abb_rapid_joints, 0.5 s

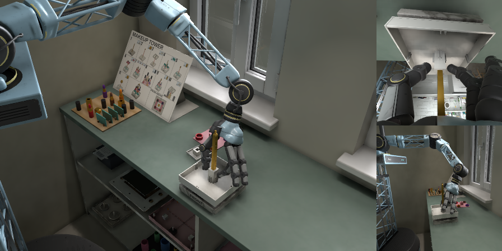R joints -24 85 -52 85 45 62 31, 653 -174 100, -45 -23 -87, 39 -92 5, 38, tips 0 -32 176, 30 111 168, 0 30 178, -30 112 167. Torso joints 708. Base. Camera 165 -1034 1009, 33 73 -59, 91 -41 0
MoveAbsJ [-23.9,85.3,-51.8,84.5,45.4,61.7,31.5], vmax, fine, tool0;
g_MoveTo 38.3;
Set_thumb [0.0,-31.7,175.7];
Set_index [30.3,110.7,168.1];
Set_middle [0.0,29.8,177.8];
Set_ring [-30.3,112.0,166.6];
Set_torso [708.1];
Set_base [0.0,0.0,0.0];

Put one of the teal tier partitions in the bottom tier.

MoveAbsJ [-27.7,81.8,-52.8,86.4,43.8,62.9,30.7], vmax, fine, tool0;
g_MoveTo 22.8;
Set_thumb [0.0,-22.4,175.7];
Set_index [30.3,124.4,156.5];
Set_middle [0.0,20.4,177.9];
Set_ring [-30.3,124.8,157.3];
Set_torso [710.9];
